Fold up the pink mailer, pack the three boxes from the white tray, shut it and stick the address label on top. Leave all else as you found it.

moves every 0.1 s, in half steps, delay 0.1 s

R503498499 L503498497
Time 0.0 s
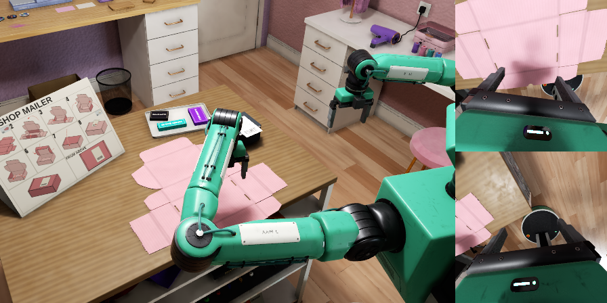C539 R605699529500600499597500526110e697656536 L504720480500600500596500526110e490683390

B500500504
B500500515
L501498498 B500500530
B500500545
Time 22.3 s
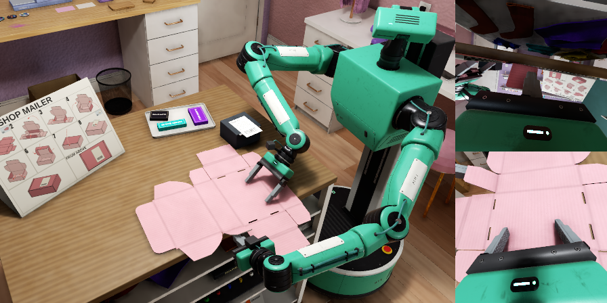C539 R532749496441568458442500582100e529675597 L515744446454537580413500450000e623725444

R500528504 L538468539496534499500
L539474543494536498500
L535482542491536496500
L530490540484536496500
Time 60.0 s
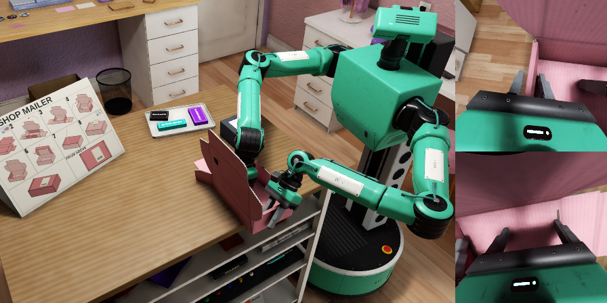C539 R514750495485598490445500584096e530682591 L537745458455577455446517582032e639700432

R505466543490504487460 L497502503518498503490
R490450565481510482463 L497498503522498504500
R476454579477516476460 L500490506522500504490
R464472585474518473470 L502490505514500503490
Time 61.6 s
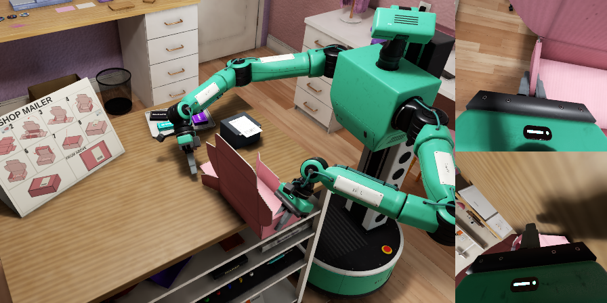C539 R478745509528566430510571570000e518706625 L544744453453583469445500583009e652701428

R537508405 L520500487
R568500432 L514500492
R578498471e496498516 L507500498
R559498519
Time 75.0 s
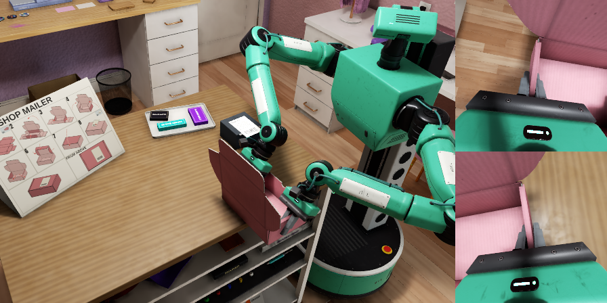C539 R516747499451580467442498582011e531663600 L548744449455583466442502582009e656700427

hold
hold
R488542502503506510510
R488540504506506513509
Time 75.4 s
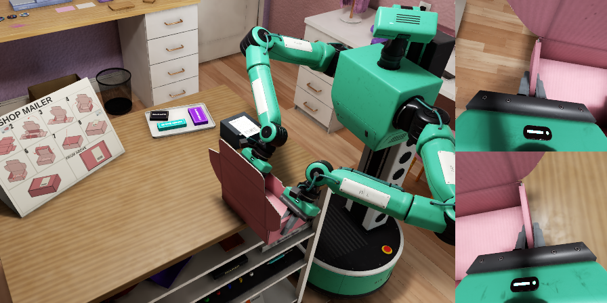C539 R516747499450581467442498582011e531663599 L548744449455583466442502582009e656701427

R485536505511506517517
R483532504512504520500
R484526502509504521500
R486512497505504519500
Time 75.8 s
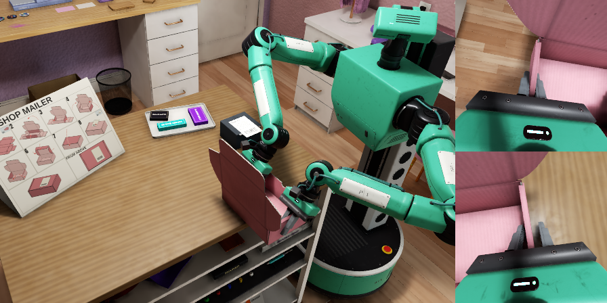C539 R516747500446580474443488581032e533662597 L548744449455583466442502581009e656701427

R490500494
R493500495
hold
R497504503498504506500
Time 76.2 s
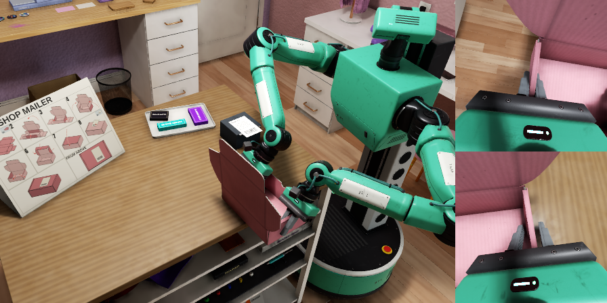C539 R515746498442578476444483581032e535660594 L548744449455583466442502582009e656701427

R497504503
R497502501497502503497
R493492491493498495497
R490476481490494487500
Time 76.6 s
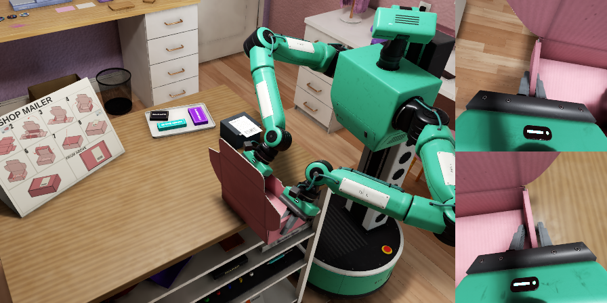C539 R515746498442578475444484582029e535660594 L548744450455583466442502582009e656700427

R494450489491496490500
R507428505
R515420523
R518428537 L499498508502504501500
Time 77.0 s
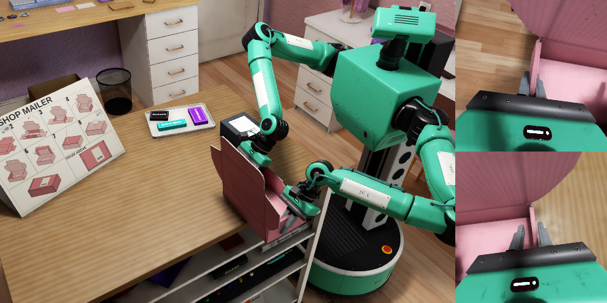C539 R514734496447580470442491581029e534657599 L547744450454583469444500583008e657700427

R515442555496508494500 L483498538502510501500
R516458569494516489500e496468561 L468498571500518500500
R514470579491522484500e494476564 L460498590500522500500
R515478581488528480503e491486567 L460496590499524502500e438498516
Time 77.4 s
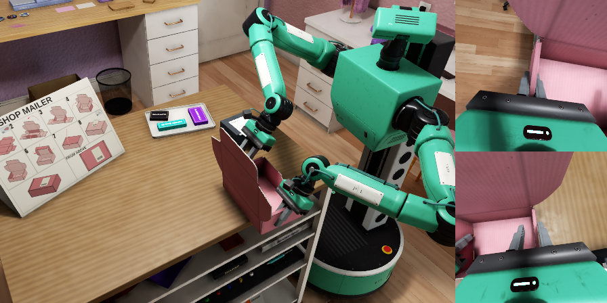C539 R518723508449581472448497585029e534649610 L543744460451583473452500588008e652701428

R515484581489532479500e488492568 L461496588499524502500
R515486581489532479505e488496568 L463496582500522500500
R513490582489532479500e490500569 L479500554502514501500
R508492585491534479507e493502572 L492500520500504500517
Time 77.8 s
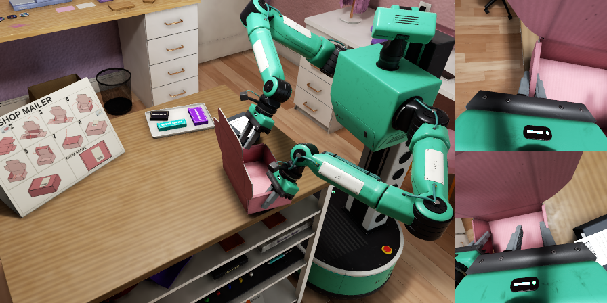C539 R521720525456586475469511594037e532646625 L535743477447583481467500594008e639700432

R503492585493534480500e495504573 L501500503
R498494583492532482506e496508576
R489496584492534482500e496512576
R482496583495534481506e499514575 L502496501
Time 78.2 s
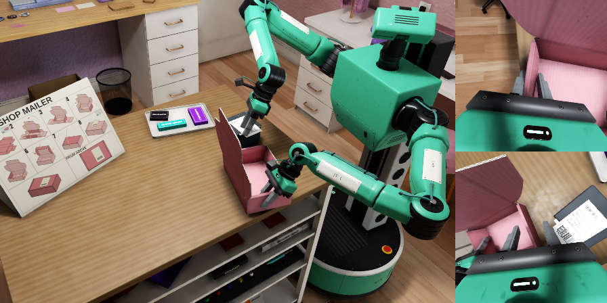C539 R521719543463591479495520598050e531646642 L534744478447583482467500595026e637700432

R475498580495534481500e500518571 L504482501
R470500576494534483506e503520568 L506466502
R466500575496536483500 L506456502506496500500
R461500573498536484506 L507454503513492499500
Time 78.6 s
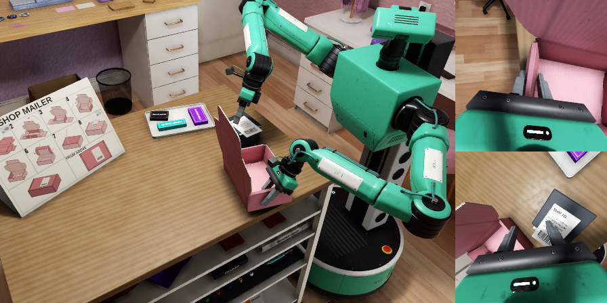C539 R515719560471594484523523594062e531649659 L535739478447583482467500594026e638699432

R456502569498536484500 L508454501521486495500
R452504567498536484507 L509456499526482495500
R448504566500536485500e504518538 L508456497530480495500
R449504564500536485505e505514530 L510458495530480495500
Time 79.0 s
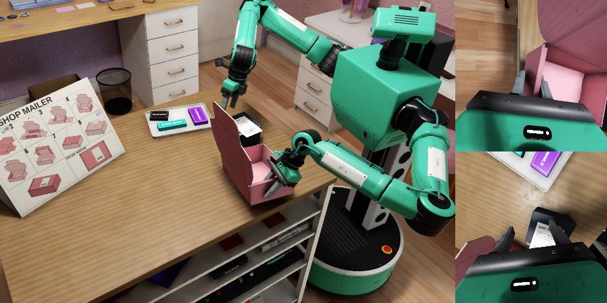C539 R505719574479597489550520584075e532654670 L536730478451587490457486589026e639696432

R450506562499536487500e503516525 L514458491529480496500
R448510561501536487500e502518522 L520462488529480496492
R448514561501536487500e499518514 L522466483530480495500
R447518559503538488500 L524470477530480495494
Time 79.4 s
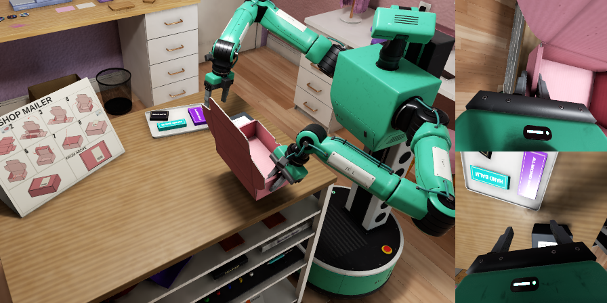C539 R493722588488599493573514567080e534658677 L539722476455589503443469576019e642695430

R448526555503538488500 L525476473530480495500
R450534551504536489500 L524478471529480496494
R451542547504536489500 L521482468529480496500
R454544540504534489500 L520484465530480495500
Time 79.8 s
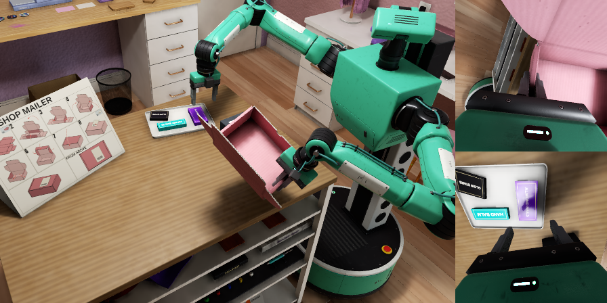C539 R482728599496600498589505545080e533662680 L544717470457589516432456559009e650696428

R473528524503522493500 L518486464530480495500
R493508508 L517488462529480496500
L517488462529480496500
L516488465527482498500
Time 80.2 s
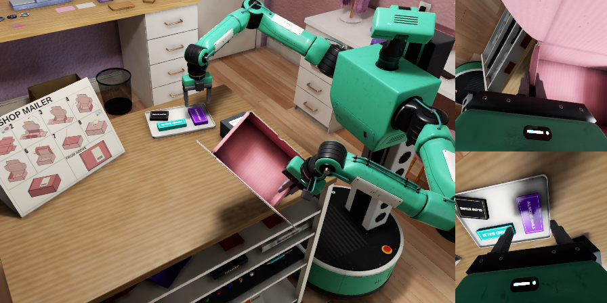C539 R476733603500600500595500533080e531665678 L547714462456585529423448537009e657698427

L509494478518490498500
hold
L501498503
hold
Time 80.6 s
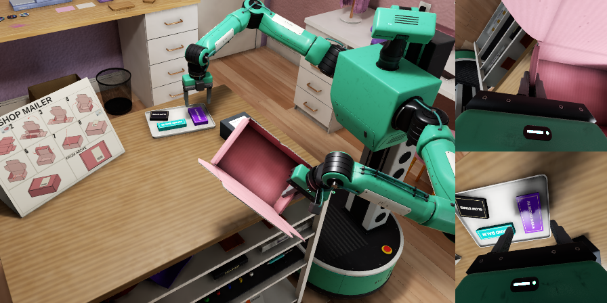C539 R477733603500600500594500533080e531665678 L549714458456582536420446526009e661699427

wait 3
R502498501
hold
hold
L497498514486508503500e487490501
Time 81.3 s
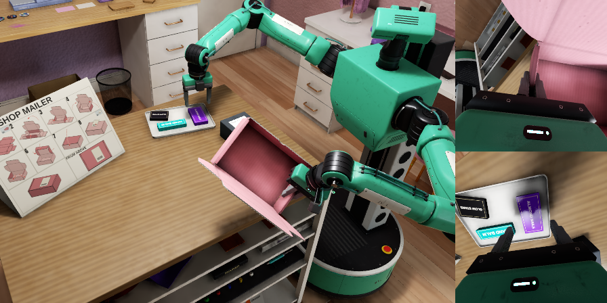C539 R477733603500600500594500533080e531665678 L549714458456582535420446526009e661699427

L490500526473516504500e473482502
R502498501 L487500534467522507500e464486505
L488502532467522507500
L488504530469522507500
